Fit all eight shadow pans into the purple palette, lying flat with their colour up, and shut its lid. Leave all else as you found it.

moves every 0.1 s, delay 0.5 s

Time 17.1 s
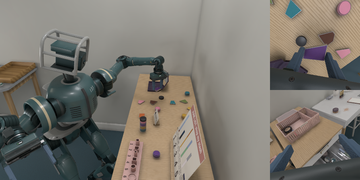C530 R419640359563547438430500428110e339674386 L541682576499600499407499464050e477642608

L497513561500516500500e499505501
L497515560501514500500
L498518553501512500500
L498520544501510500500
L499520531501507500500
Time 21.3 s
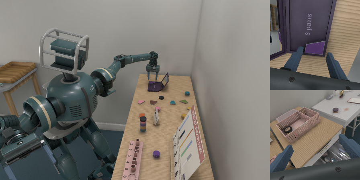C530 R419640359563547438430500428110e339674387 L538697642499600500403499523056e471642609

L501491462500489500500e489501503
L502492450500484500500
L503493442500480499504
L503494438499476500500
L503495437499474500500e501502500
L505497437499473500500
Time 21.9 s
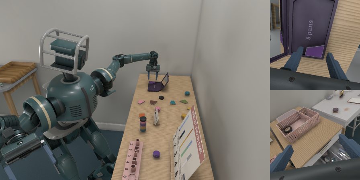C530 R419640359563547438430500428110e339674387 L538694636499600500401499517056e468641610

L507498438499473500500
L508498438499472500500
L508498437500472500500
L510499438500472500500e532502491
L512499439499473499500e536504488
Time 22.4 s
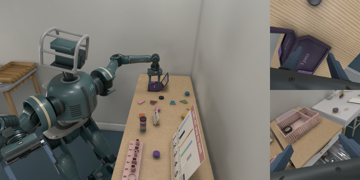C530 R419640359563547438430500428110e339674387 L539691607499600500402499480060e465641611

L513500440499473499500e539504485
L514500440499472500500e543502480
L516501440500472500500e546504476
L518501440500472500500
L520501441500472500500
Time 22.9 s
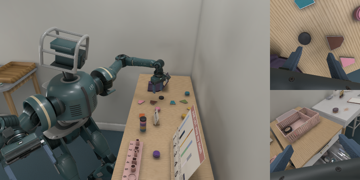C530 R419640359563547438430500428110e339674387 L543690574500600500423500436060e476640608

L520502441499472500500
L521503442499473500500
L523503442500473500500
L524504443500473500500
L524505444500475499500
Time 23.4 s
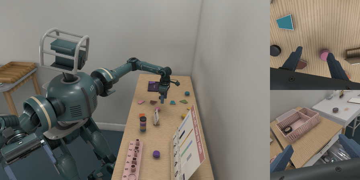C530 R419640359563547438430500428110e339674387 L551690542500600500462500407060e499643596

L522506449500478499500e523501452
L519507456499482499500
L516508465499486499500
L512509475500490500500
L508508484500494500500
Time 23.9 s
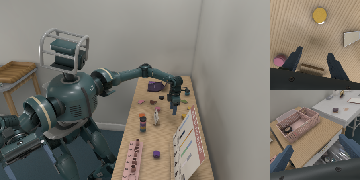C530 R419640359563547438430500428110e339674387 L562691512499600501510501401060e520646573

L504506492
L501504498
hold
L500500500
hold
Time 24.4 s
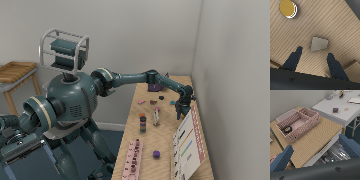C530 R419640359563547438430500428110e339674387 L571695491499600501540501408060e529647551

L500501500
L500508501
L500516501
L500518501
L500516501
L500511501
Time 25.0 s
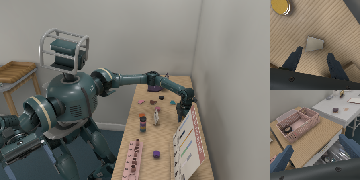C530 R419640359563547438430500428110e339674387 L572697488500600500541501409060e529648549

L500507500
L500503500
hold
L500500500500501500483
hold
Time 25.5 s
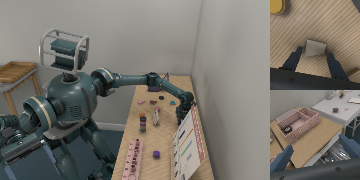C530 R419640359563547438430500428110e339674387 L572704489500600500541501409060e529650550

L500500500500500500500
hold
L500499500
L500496500
L500492500500500500496
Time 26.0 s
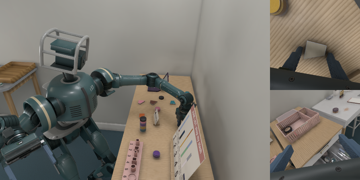C530 R419640359563547438430500428110e339674387 L572706489500600501541501409054e529651550

L500486500
L500482500
L500487500
hold
L500500500
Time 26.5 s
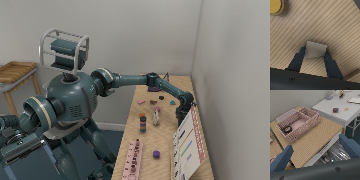C530 R419640359563547438430500428110e339674387 L572705489500600500541501409045e529651550

hold
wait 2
L498494504500502500500
L495489511500505500500
L490485522500509500500
L484486534500513500500
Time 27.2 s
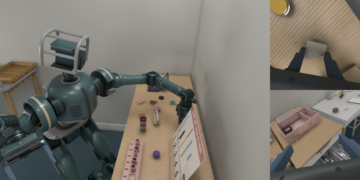C530 R419640359563547438430500428110e339674387 L572699489500600501541501409045e529649550

L479487547500518500500
L475489556500522500500
L473492560500526500500
L473493561501528501500
L474495562501529501500
L476497562501529501500
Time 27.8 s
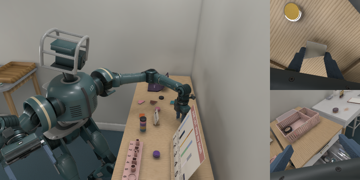C530 R419640359563547439430500428110e339674387 L568694497500600500529500404045e526647559

L478498563500529500500
L480498564500529500500e450495537
L481499564501529500500e450497530
L483500564501529501500e454498523
L485501565501530501500e455499519
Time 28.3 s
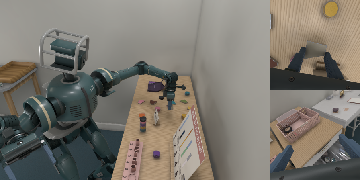C530 R419640359563547439430500428110e339674387 L555689528500600500484500401045e509644587

L488501565500530500500
L490503565500529500500
L491504566501529500500
L493504566501530500500
L494505566501530500500e482503503
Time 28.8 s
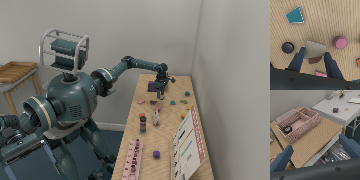C530 R419640359563547439430500428110e339674387 L545689561500600500437500422045e484641605

L496507565501529500500e490505502
L497509564501528500500e496503500
L498511557501525500500e503501500
L498512548501522500500
L500512536500517500500
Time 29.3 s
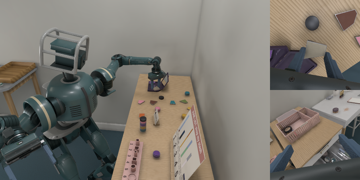C530 R419640359563547439430500428110e339674387 L540690596500600499406500465045e466640610

L500513526500512500500
L501511514501507500500
L500508506501503500500
L501504502
hold
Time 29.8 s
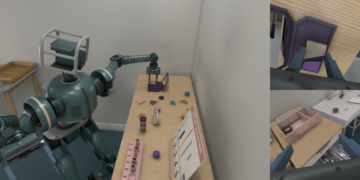C530 R419639359563547438430500428110e339674387 L538695627500600499401500510045e464642611

hold
L500500499
hold
L499501500500501500500
L498502500
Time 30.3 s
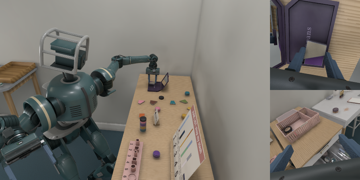C530 R419640359563547439430500428110e339674387 L537700634500600500402500522045e466643610

L499503500
L500504500
L500505500
L500505500
L500504500
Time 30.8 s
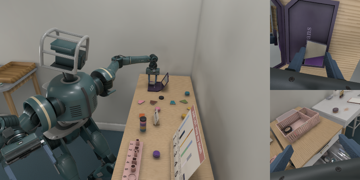C530 R419640359563547438430500428110e339674387 L537700634500600500403500523045e466643610

hold
L499501501
hold
L499500501
hold
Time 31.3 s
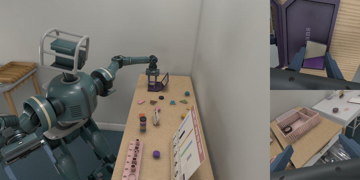C530 R419640359563547438430500428110e339674387 L537702634500600500403500523045e466643610

hold
L500500500500501500510
L500500500500501500506
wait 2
L500498500
L500494500
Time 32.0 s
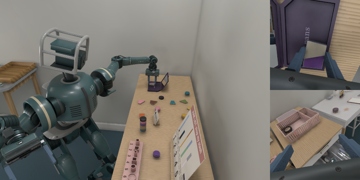C530 R419640359563547438430500428110e339674387 L537703635500600500403500523045e466643610

L500488500
L500483500e499500500
L500485500e501498500
L500492500e500499500
hold
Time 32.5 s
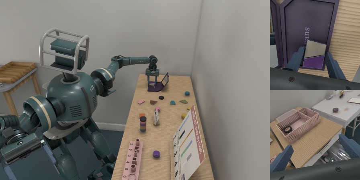C530 R419640359563547438430500428110e339674387 L537703635500600500403500524051e466643610

hold
hold
L500495495500496500500
L500491487500492500503
L500489474500486500500
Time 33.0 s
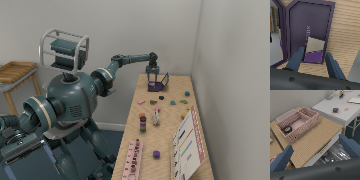C530 R419640359563547438430500428110e339674387 L537696635500600500403500524051e466642610

L500490463500480500500
L502491452500473500500
L504493445499468500500e499499500
L508495442499465500500e508501499
L512496443499464500503e515502498
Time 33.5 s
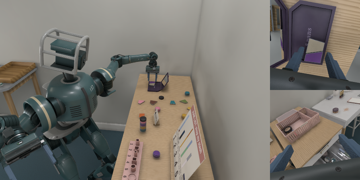C530 R419640359563547438430500428110e339674387 L537694632500600500402500518054e465642611

L518497445500464500500e524501496
L524498447500464500500e533500493
L532500452499464500500e541500489
L539501458499464500500e548502484
L546502465500464500500e551504479
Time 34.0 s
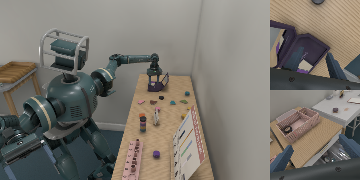C530 R419640359563547438430500428110e339674386 L539690607500600500405500470054e464640611

L550503470500464499500
L553504476500464499500
L554505481500464500500
L551507485500466500500
L546509489500469499500
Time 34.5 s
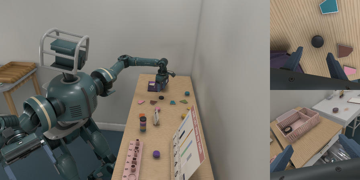C530 R419640359563547439430500428110e339674387 L553690581500600500442500419057e482641606

L537509493500475499500
L528510495500482499500
L517509498501489499500
L509507500
L503504501500498500500
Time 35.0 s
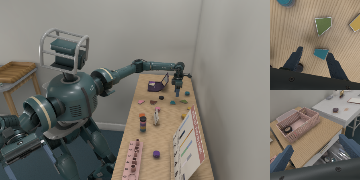C530 R419640359563547439430500428110e339674387 L579692569499600500501500400057e508644589

hold
hold
hold
L500508500500501499500
L500516501
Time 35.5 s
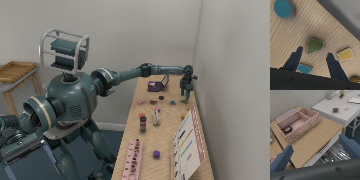C530 R419640359563547439430500428110e339674387 L592697566500600501530501405057e518646576

L500519501
L501516501500501500500
L501511500
L500507500
hold
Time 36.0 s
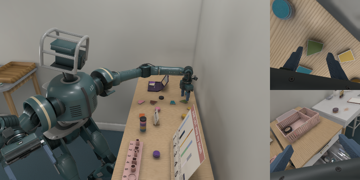C530 R419640359563547438430500428110e339674387 L592699566500600500530500405057e518646576

hold
hold
L500500500500500500481
hold
hold
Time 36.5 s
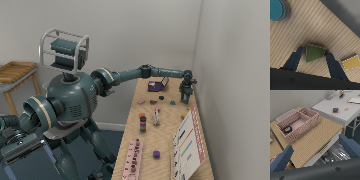C530 R419640359563547438430500428110e339674387 L592705566500600500529500404057e518648576

hold
hold
hold
L500498500
L500494500
L500488500
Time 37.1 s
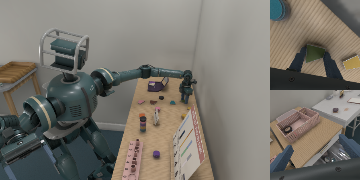C530 R419640359563547438430500428110e339674387 L592706566500600500529500404042e518648577

L500483500
L500484500
L500491500
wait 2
L497494502500498500500
L491487504500495500500
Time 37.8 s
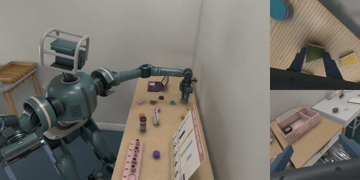C530 R419640359563547438430500428110e339674387 L592701566500600500529500404042e518647577

L480483509500491500500
L468483514500488500500
L458485520500484500500
L452488524500482500500
L450492527500481501500e455494537
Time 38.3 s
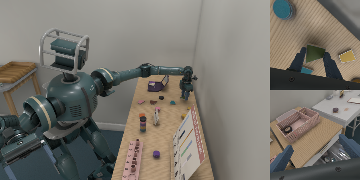C530 R419640359563547438430500428110e339674387 L591697567500600500531500405042e517646577

L452495530499481501500e454497531
L454498534499480501500
L457500538500480501500
L461502541500481501500
L465504544500481500500e461498513
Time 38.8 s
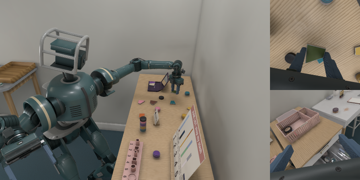C530 R419640359563547438430500428110e339674387 L572690576501600501554500416042e502642594

L468507546500481500500e464501510
L472509547500481500500e469501507
L476511545500481500500e475502505
L480514540500482500500
L485516531500486500500
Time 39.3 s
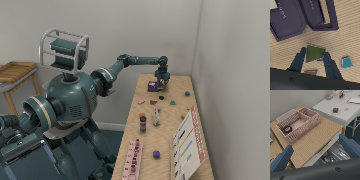C530 R419640359563547438430500428110e339674387 L550689595500600501580500440042e478640607

L490517522500490501500
R500500499 L495513512500494500500
L498509505500497500500
hold
L501501500
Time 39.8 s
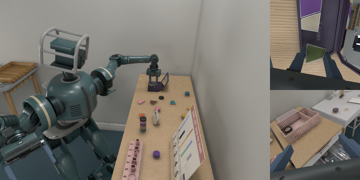C530 R419640359563547438430500428110e339674387 L537695618500600500595500470042e463641611

L501500500
hold
hold
L500501500
L500502501
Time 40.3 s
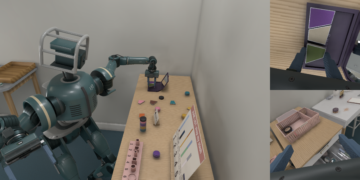C530 R419640358563547439430500428110e339674387 L535700622499600500597501477042e461642611

L500504501
L501505500
L501506500
L500506500
L500504500
L500503500
L499502501
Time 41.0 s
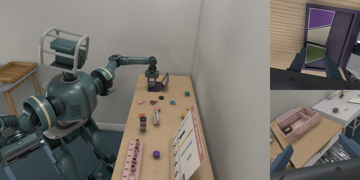C530 R419640358563547438430500428110e339674387 L535701623500600500597500477042e461642611

L498501502
hold
hold
hold
L500500500500500499510
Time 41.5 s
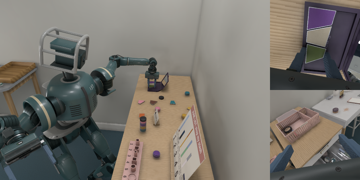C530 R419640358563547438430500428110e339674387 L535703623500600500597501477042e461642611

L500500500500500499506
hold
hold
L500498500
L500494500
L500488500
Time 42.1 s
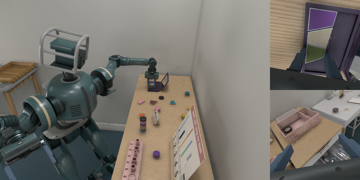C530 R419640358563547438430500428110e339674387 L535704623500600500597500477042e461642611

L500483500
L500484500
hold
L500498500
hold
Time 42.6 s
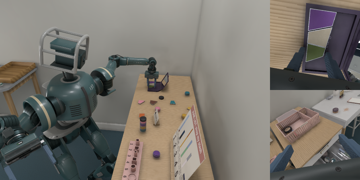C530 R419640358563547438430500428110e339674387 L535702623500600500597500477048e460642611

hold
L502495495500498500500
L505490488500496500500e505502500
L509488476500494500500
L514489466500491500503
L519491454500487500500
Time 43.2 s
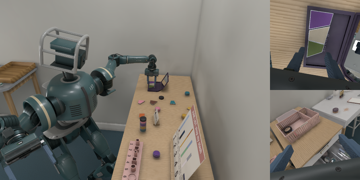C530 R419640358563547438430500428110e339674387 L535697623500600500597500477048e460640611

L524492447500484500500
L526494445500484500500e534501493
L528496445500483500500e536504491
L531497447499483500500e542505487
L534498449499483500500
